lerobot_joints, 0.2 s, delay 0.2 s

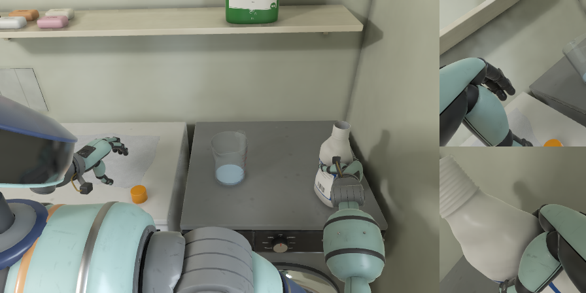R joints 2 42 15 96 27 -36 93, 606 -549 128, 84 36 -40, 38 -93 -4, 55, tips 11 14 124, 21 84 125, 4 84 126, -13 84 122. L joints 103 40 -119 135 9 -67 105, 514 56 195, 47 -17 -87, -81 31 -50, 71, tips 15 -4 124, 21 -90 125, 4 -90 125, -13 -90 122. Torso joints 448. Camera -193 -255 775, 81 4 -59, 3 -100 -3
{"right_j1.pos": 1.8, "right_j2.pos": 41.9, "right_j3.pos": 14.6, "right_j4.pos": 95.8, "right_j5.pos": 26.6, "right_j6.pos": -36.3, "right_j7.pos": 92.9, "right_grip.pos": 57, "right_thumb_x.pos": 10.6, "right_thumb_y.pos": 14.0, "right_thumb_z.pos": 124.0, "right_index_x.pos": 20.6, "right_index_y.pos": 84.2, "right_index_z.pos": 125.5, "right_middle_x.pos": 3.5, "right_middle_y.pos": 83.9, "right_middle_z.pos": 125.6, "right_ring_x.pos": -12.6, "right_ring_y.pos": 84.0, "right_ring_z.pos": 121.6, "left_j1.pos": 102.7, "left_j2.pos": 40.0, "left_j3.pos": -118.9, "left_j4.pos": 135.0, "left_j5.pos": 8.5, "left_j6.pos": -67.4, "left_j7.pos": 104.5, "left_grip.pos": 74, "left_thumb_x.pos": 15.3, "left_thumb_y.pos": -3.8, "left_thumb_z.pos": 124.2, "left_index_x.pos": 21.1, "left_index_y.pos": -89.9, "left_index_z.pos": 125.0, "left_middle_x.pos": 4.1, "left_middle_y.pos": -89.7, "left_middle_z.pos": 124.9, "left_ring_x.pos": -12.5, "left_ring_y.pos": -90.0, "left_ring_z.pos": 121.6, "t1.pos": 448.4}

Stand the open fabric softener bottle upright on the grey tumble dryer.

{"right_j1.pos": 1.6, "right_j2.pos": 41.4, "right_j3.pos": 14.5, "right_j4.pos": 95.1, "right_j5.pos": 26.2, "right_j6.pos": -35.1, "right_j7.pos": 92.5, "right_grip.pos": 42, "right_thumb_x.pos": 15.5, "right_thumb_y.pos": 48.1, "right_thumb_z.pos": 116.0, "right_index_x.pos": 20.4, "right_index_y.pos": 62.9, "right_index_z.pos": 122.5, "right_middle_x.pos": 4.1, "right_middle_y.pos": 68.1, "right_middle_z.pos": 122.4, "right_ring_x.pos": -12.3, "right_ring_y.pos": 79.6, "right_ring_z.pos": 121.3, "left_j1.pos": 102.7, "left_j2.pos": 40.0, "left_j3.pos": -118.9, "left_j4.pos": 134.9, "left_j5.pos": 8.5, "left_j6.pos": -67.4, "left_j7.pos": 104.5, "left_grip.pos": 74, "left_thumb_x.pos": 15.3, "left_thumb_y.pos": -4.1, "left_thumb_z.pos": 124.2, "left_index_x.pos": 21.1, "left_index_y.pos": -89.7, "left_index_z.pos": 125.0, "left_middle_x.pos": 4.0, "left_middle_y.pos": -90.1, "left_middle_z.pos": 124.8, "left_ring_x.pos": -12.5, "left_ring_y.pos": -90.3, "left_ring_z.pos": 121.6, "t1.pos": 448.5}
